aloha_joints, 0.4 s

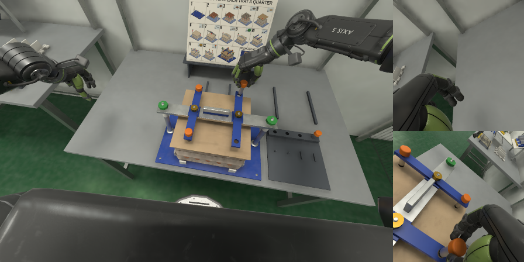R joints 102 31 -117 69 -38 56 112, 558 -125 999, -1 -1 -100, 7 100 -1, 20, tips 15 30 124, 24 63 125, 6 65 125, -10 43 56, -22 42 51. L joints 112 85 -119 112 -122 59 -124, 464 444 996, 1 1 -100, -94 -33 -1, 51, tips 15 -14 124, 24 -80 125, 6 -80 125, -10 -40 66, -21 -39 60. Torso joints 460. Base. Camera 90 8 1413, 50 5 -86, 10 -99 0
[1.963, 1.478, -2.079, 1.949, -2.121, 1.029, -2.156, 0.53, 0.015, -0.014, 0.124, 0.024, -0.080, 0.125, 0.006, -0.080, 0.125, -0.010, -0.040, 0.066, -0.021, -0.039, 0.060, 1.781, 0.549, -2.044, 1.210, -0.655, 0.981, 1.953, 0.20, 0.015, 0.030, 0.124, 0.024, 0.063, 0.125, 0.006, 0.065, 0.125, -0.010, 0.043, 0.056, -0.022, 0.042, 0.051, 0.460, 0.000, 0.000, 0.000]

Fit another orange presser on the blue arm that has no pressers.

[1.963, 1.478, -2.079, 1.949, -2.122, 1.029, -2.156, 0.53, 0.015, -0.014, 0.124, 0.024, -0.080, 0.125, 0.006, -0.080, 0.125, -0.010, -0.040, 0.066, -0.021, -0.039, 0.059, 1.764, 0.536, -2.042, 1.193, -0.654, 0.976, 1.944, 0.05, 0.016, 0.049, 0.118, 0.023, 0.055, 0.122, 0.005, 0.054, 0.120, -0.010, 0.043, 0.056, -0.022, 0.042, 0.051, 0.460, 0.000, 0.000, 0.000]
